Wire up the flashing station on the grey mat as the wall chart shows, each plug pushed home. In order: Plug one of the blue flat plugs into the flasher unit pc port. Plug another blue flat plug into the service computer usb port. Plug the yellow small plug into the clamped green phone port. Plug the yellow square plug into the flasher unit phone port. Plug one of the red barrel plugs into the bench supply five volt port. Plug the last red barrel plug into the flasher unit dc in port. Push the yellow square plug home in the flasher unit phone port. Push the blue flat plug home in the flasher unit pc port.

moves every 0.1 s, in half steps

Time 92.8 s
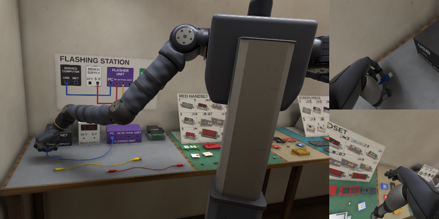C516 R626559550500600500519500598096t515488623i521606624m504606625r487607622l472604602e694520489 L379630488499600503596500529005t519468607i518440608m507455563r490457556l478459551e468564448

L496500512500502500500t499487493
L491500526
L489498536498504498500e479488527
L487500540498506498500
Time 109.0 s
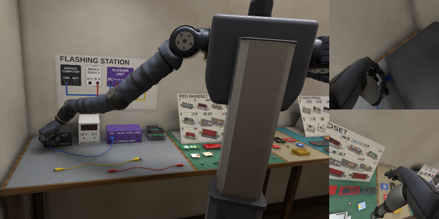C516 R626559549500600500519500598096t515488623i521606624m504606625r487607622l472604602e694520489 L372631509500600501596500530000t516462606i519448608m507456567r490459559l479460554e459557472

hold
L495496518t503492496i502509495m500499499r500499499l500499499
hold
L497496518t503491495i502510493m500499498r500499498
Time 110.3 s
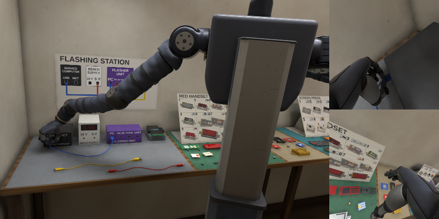C516 R626559549500600500519500598096t515488623i521606624m504606625r487607622l472604602e694520489 L372631509500600501595499530000t516461605i519446608m507456566r490458558l479459553e459557472

L500496500i498487500l500501503
R498500502 L500502492t501508500i499492500m500500502r500500502
L500502490t501502500i500499500m500500504r500500502l500500502
R498500500 Lm500500504r500500502l500500502
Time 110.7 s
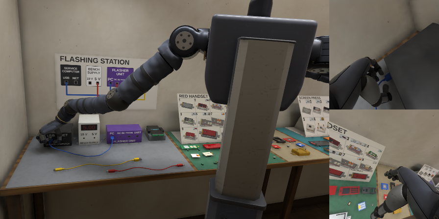C516 R626559550500600500519500598096t515488623i521606624m504606625r487607622l472604602e694520489 L372630509499600502596500529015t518474606i517431607m506457572r490460563l478461557e460558470

Lt500499500r500500502
Lr500500502l501500502
R502500500 L502500500r500500502
L504492498
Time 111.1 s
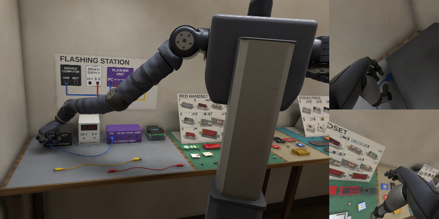C516 R626559550500600500519500598096t515488623i521606624m504606625r487607622l472604602e693520489 L372630508499600502596500529013t518473606i517433607m506457574r490460566l479461560e460558470

L504482496500498500500
L504476494500496500500
R502500498 L506474494
L506478492500496498500
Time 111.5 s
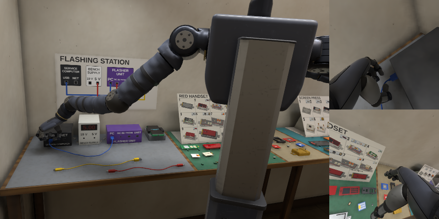C516 R626559550500600500519500598096t515488623i521606624m504606625r487607622l472604602e694520489 L373625507499600502595500531013t518473606i517433607m506457574r490460566l479461560e461559466

L506484490500494498500
L506490488500492500500
L508496486498490500500
L510498486498488500500
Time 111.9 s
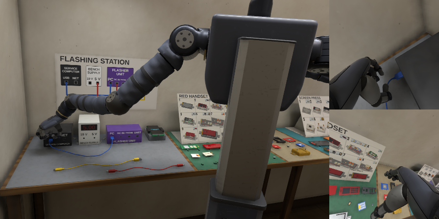C516 R626559550500600500519500598096t515488623i521606624m504606625r487607622l472604602e694520489 L375623505500600501593500537013t518473606i517433607m506457574r490460566l479461560e461560464

L510498484500484500500
L513500480500482500500
L513500480500478500500
L513500478500474500500
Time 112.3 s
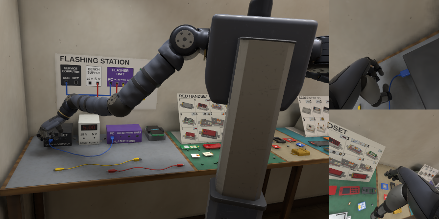C516 R626559550500600500519500598096t515488623i521606624m504606625r487607622l472604602e694520489 L378623501499600501587500550013t518473606i517433607m506457574r490460566l479461560e463561463

L515500478498472498500
L517500476498470498500
L517498476500468500500
L517498474500466500500
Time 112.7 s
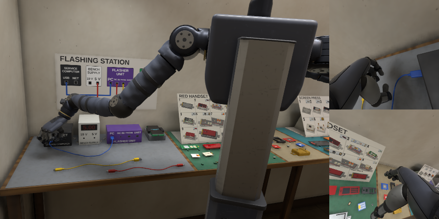C516 R626559550500600500519500598096t515488623i521606624m504606625r487607622l472604602e694520489 L381623496500600501575500566013t518473606i517433607m506457574r490460566l479461560e465563464

L519498473498464500500
L519500473498464500500
L519500473498464498500
L519500473500462498500
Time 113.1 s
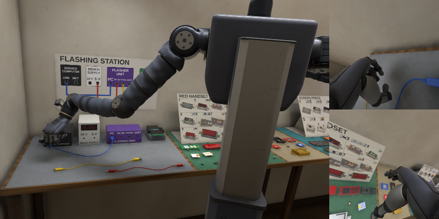C516 R626559550500600500519500598096t515488623i521606624m504606625r487607622l472604602e694520489 L386623489500600500552500586013t518473606i517433607m506457574r490460566l479461560e466564466

L519500471500462500500
L521500471498464500500
L521500473498466498500
L519500473500468498500
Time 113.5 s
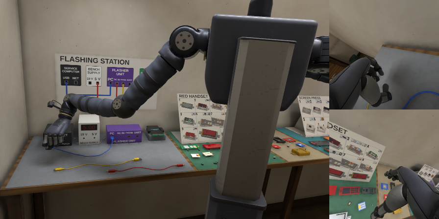C516 R626559550500600500519500598096t515488623i521606624m504606625r487607622l472604602e694520489 L390623483500600500526500597013t518473606i517433607m506457574r490460566l479461560e466564468

L519500475500470500500
L519504477500470500500
L519506477500472500500
L519510477500474500500
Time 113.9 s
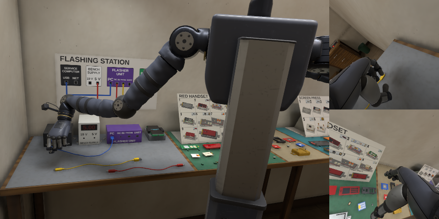C516 R626559550500600500519500598096t515488623i521606624m504606625r487607622l472604602e694520489 L394623478500600500506500600013t518473606i517433607m506457574r490460566l479461560e467565468

L519514477498474500500
L519516477498474500500
L517518478500476500500
L517518480500478500500
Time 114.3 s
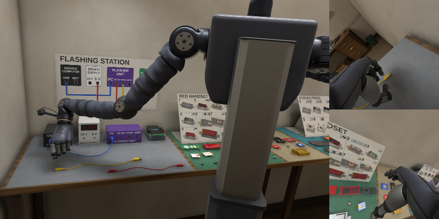C516 R626559550500600500519500598096t515488623i521606624m504606625r487607622l472604602e694520489 L398627473499600500483500599013t518473606i517433607m506457574r490460566l479461560e468565469

L517518480500480498500
L515516480500482498500
L515516482500482500500
L512514484500484500500
